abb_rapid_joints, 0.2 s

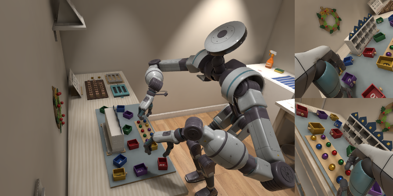R joints 87 56 -70 135 44 -69 47, 582 -100 53, 2 1 -100, 86 50 2, 17, tips 24 32 133, 26 85 135, 8 54 93. L joints 49 60 -6 123 68 -71 5, 653 328 154, 13 -8 -99, -86 49 -15, 58, tips 21 -19 153, 30 -97 155, 6 -97 154. Torso joints 385. Base. Camera 972 1013 909, -29 -81 -51, -95 31 5
T_ROB_R: MoveAbsJ [87.3,56.5,-69.9,134.6,43.7,-69.0,47.4], vmax, fine, tool0;
T_ROB_R: g_MoveTo 17.4;
T_ROB_R: Set_thumb [24.0,31.7,133.0];
T_ROB_R: Set_index [25.5,84.6,134.9];
T_ROB_R: Set_middle [8.4,54.4,93.0];
T_ROB_L: MoveAbsJ [48.9,60.3,-5.8,123.3,68.3,-70.8,5.2], vmax, fine, tool0;
T_ROB_L: g_MoveTo 57.6;
T_ROB_L: Set_thumb [21.0,-18.9,153.1];
T_ROB_L: Set_index [29.7,-96.7,154.6];
T_ROB_L: Set_middle [6.0,-97.1,154.2];
Set_torso [385.1];
Set_base [0.0,0.0,0.0];

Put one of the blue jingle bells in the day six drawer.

T_ROB_R: MoveAbsJ [86.2,56.6,-70.3,134.0,42.4,-68.0,47.2], vmax, fine, tool0;
T_ROB_R: g_MoveTo 17.3;
T_ROB_R: Set_thumb [23.9,31.6,132.8];
T_ROB_R: Set_index [25.1,85.3,135.4];
T_ROB_R: Set_middle [8.4,54.4,92.7];
T_ROB_L: g_MoveTo 57.7;
T_ROB_L: Set_thumb [21.1,-19.0,152.8];
T_ROB_L: Set_index [29.7,-96.4,154.3];
T_ROB_L: Set_middle [5.9,-96.5,154.0];
Set_base [0.2,-0.2,0.0];
